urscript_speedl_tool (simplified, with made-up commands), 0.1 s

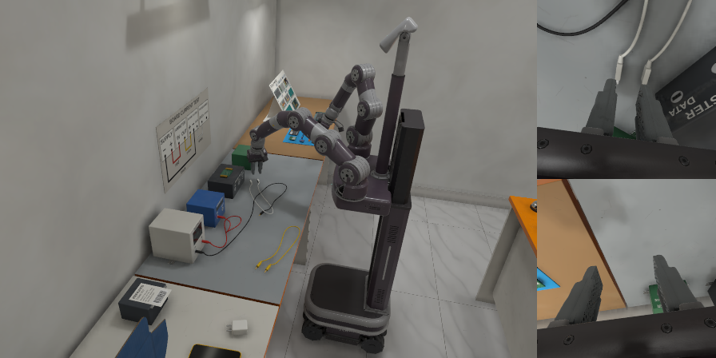R 274 911 2012, -41 90 10, -25 0 -97, 60. L -45 995 1797, -4 99 13, -96 0 -27, 25. Base. Camera 1869, 1 50 87, 100 -2 0

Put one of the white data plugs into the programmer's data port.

right: speedl(in_tool([-0.001, 0.007, -0.002, 0.00, 0.00, 0.00]), a=5)
right: rq_move(92)
left: speedl(in_tool([0.005, 0.005, -0.001, 0.00, 0.00, 0.00]), a=5)
left: rq_move(186)
set_base([0.020, -0.126, 0.00])
